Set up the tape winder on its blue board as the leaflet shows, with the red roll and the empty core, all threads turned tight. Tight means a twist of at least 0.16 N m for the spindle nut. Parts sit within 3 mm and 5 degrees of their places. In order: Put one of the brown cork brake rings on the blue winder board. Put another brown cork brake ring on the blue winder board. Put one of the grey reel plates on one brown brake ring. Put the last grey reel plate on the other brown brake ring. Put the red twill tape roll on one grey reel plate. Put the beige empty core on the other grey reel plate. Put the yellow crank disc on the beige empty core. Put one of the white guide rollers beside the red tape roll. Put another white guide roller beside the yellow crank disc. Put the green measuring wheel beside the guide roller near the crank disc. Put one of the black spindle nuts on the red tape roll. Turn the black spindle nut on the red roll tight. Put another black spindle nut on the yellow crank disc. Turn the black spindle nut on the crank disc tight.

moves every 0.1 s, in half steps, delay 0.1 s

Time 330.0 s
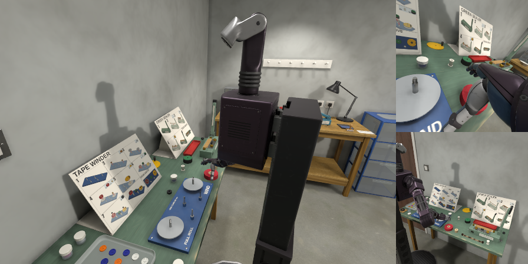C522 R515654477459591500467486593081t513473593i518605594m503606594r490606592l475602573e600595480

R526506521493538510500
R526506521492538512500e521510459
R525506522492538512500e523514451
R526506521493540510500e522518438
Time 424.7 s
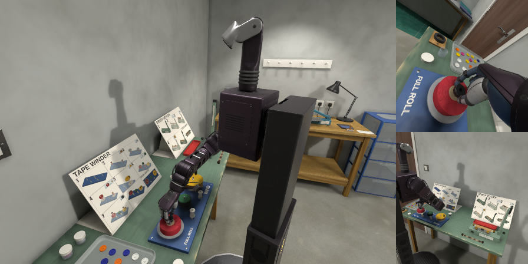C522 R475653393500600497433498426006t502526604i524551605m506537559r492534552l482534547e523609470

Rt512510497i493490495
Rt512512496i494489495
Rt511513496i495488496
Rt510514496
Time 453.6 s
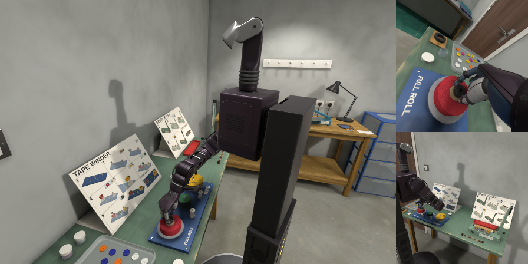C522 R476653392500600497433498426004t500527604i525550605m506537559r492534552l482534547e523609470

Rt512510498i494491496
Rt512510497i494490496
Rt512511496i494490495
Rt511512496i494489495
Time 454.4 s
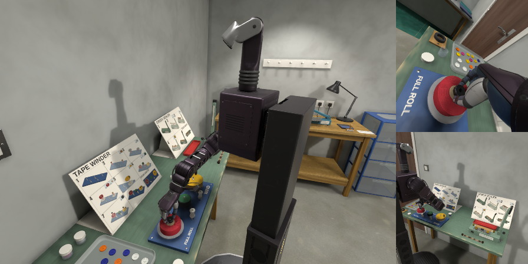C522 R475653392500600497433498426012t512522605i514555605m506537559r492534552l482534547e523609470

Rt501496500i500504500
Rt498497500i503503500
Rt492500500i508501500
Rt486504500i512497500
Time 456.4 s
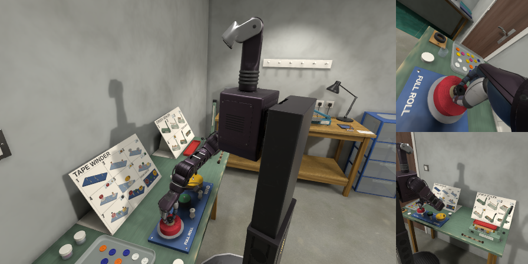C522 R476654393500600497433498426012t513522605i513555605m506537559r492534552l482534547e523609470

Rt499496500i501504500
Rt494498500i506502500
Rt488502500i511498500
Rt486506500i513494500
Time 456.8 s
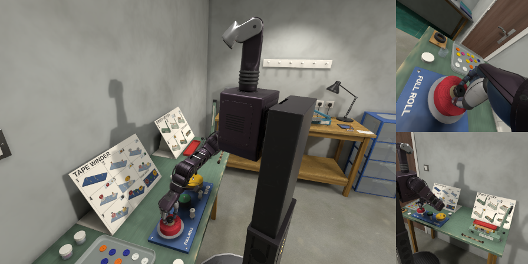C522 R476654392500600497433498426018t512518604i514559605m506537559r492534552l482534547e523609470

Rt490508500i510493500
Rt498509500i503492499
Rt506512499i495489497
Rt510513498i492487496
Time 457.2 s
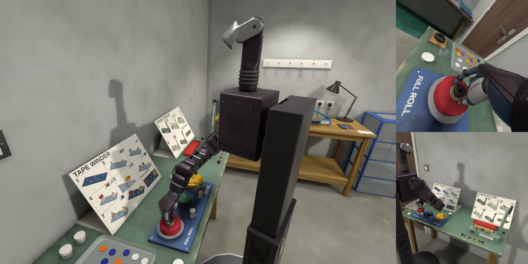C522 R476654392500600497433498426007t498525605i528552605m506537559r492534552l482534547e523609470

Rt512509499i494490497
Ri494490497
Rt511509498
Rt511509498i493490496
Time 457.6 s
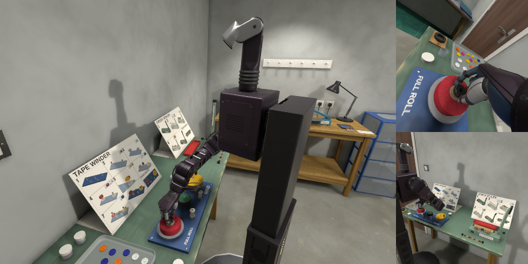C522 R476654393500600497433498426005t501526605i525551605m506537559r492534552l482534547e523609470

Rt512510497
Rt512511496i494490495
Rt512513496i495489495
Rt511514496
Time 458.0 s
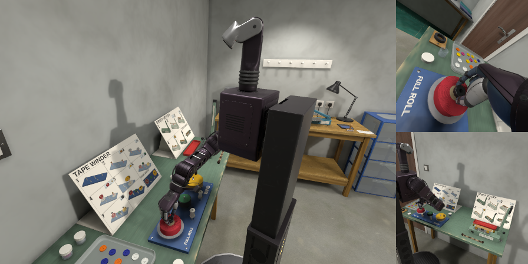C522 R476654392500600497433498426010t505523605i519554606m506537559r492534552l482534547e523609470

Ri497487496
Rt504500500i497501500
Rt502497500i498503500
Rt500496500i500504500
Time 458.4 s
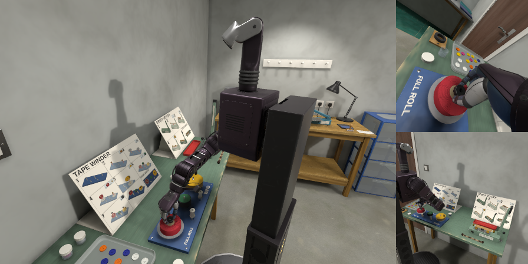C522 R476654392500600497433498426013t513521605i513556605m506537559r492534552l482534547e523609470

Rt497498499i504502499
Rt491500500i509500500
Rt487504500i513496500
Rt487507500i512494500
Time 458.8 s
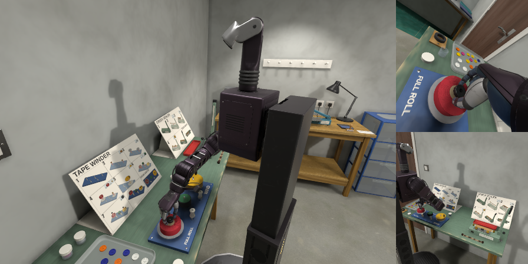C522 R476654392500600497433498426017t509518604i517559605m506537559r492534552l482534547e523609470

Rt494508499i506492499
Rt503511499i498490498
Rt509513499i493487497
Rt512509499i493490497
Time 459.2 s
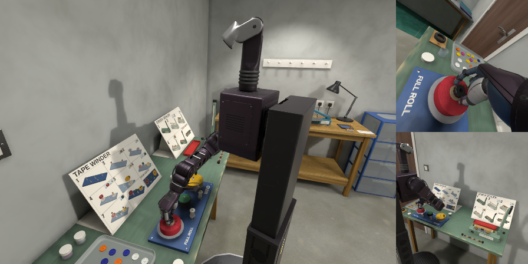C522 R476654392500600497433498426005t499526604i527551604m506537559r492534552l482534547e523609470

hold
Ri494491497
Rt511509498i494491496
Rt512510498i494491496
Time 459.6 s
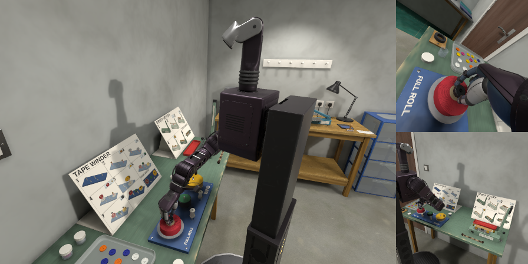C522 R476654392500600497433498426006t502525604i524551605m506537559r492534552l482534547e523609470

Rt512511497i494490496
Rt512512496i495489496
Rt511513496i495488496
hold
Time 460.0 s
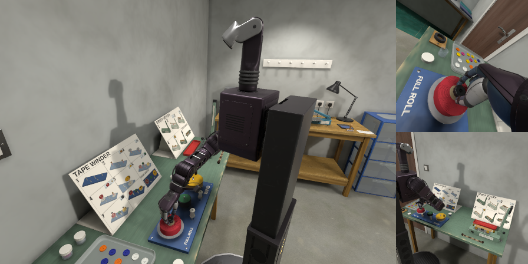C522 R476654392500600497433498426011t507522605i518554605m506537559r492534552l482534547e523609470

Rt504500500i496501500
Rt503498499i498503499
Rt502496499i499504499
Rt499497499i501503499
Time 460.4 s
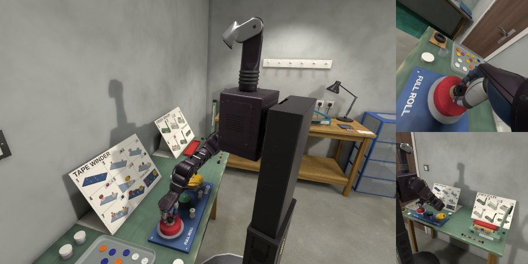C522 R476654392500600497433498426014t512520605i513557605m506537559r492534552l482534547e523609470

Rt493499500i507501500
Rt488503500i512497500
Rt486507500i513494500
Rt491508500i508493500
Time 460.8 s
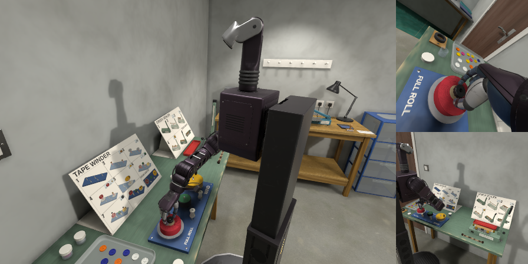C522 R476654392500600497433498426017t507518604i520559605m506537559r492534552l482534547e523609470

Rt499510500i501491499
Rt507512499i494488497
Rt510513498i492487496
Rt512508499i494491497
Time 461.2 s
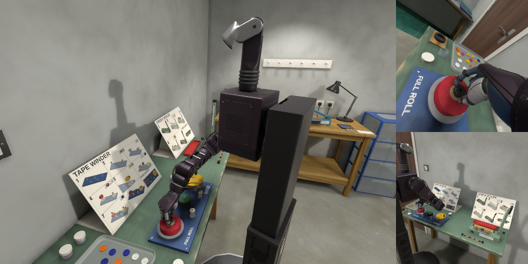C522 R476654393500600497433498426004t499527604i526550604m506537559r492534552l482534547e523609470

hold
Rt512508499i495491497
Rt512510498i494491496
Rt512510497i494490496
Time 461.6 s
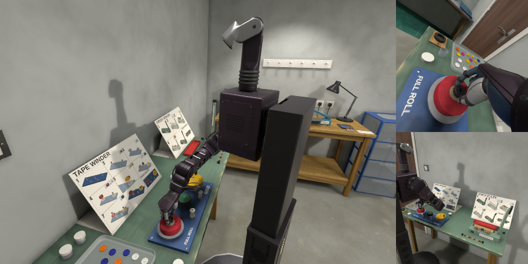C522 R476654392500600497433498426006t502525604i524551605m506537559r492534552l482534547e523609470

Rt512511496i494490495
Rt511513496i495489496
Rt510514496i495488496
hold
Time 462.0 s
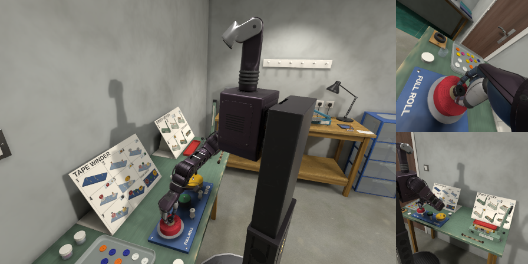C522 R475654392500600497433498426011t509522604i517554605m506537559r492534552l482534547e523609470

Rt503499500i498501500
Rt501496500i500504500
Ri501504500
Rt495498500i504502500
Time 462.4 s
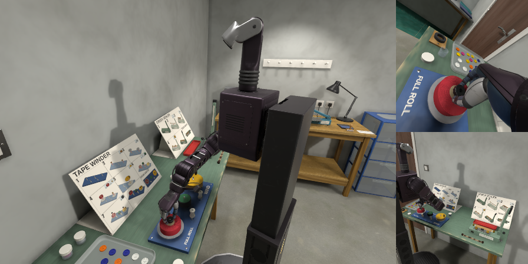C522 R476654392500600497433498426014t513520605i513557605m506537559r492534552l482534547e523609470

Rt490501500i510499500
Rt486505500i513495500
Rt488507499i511494499
Rt496509499i504492499
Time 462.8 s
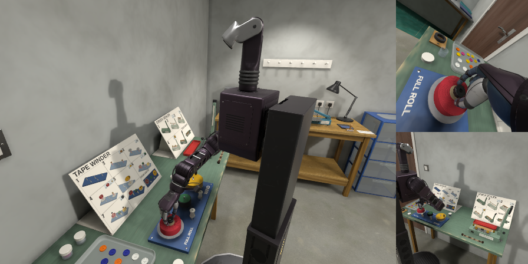C522 R476654392500600497433498426015t504519605i522558605m506537559r492534552l482534547e523609470

Rt505511499i497489498
Rt510513499i493487497
Rt512509499
Ri494491497
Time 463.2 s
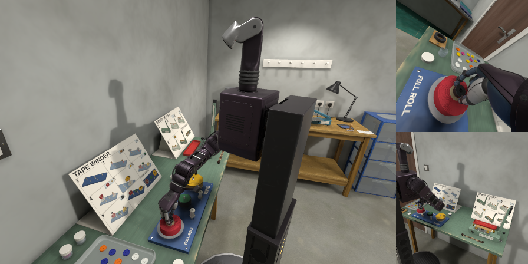C522 R476654393500600497433498426004t499527604i526549605m506537559r492534552l482534547e523609470

Rt512508499i494491496
Rt511509498i493491496
Rt512510497
Rt512511497i494490496
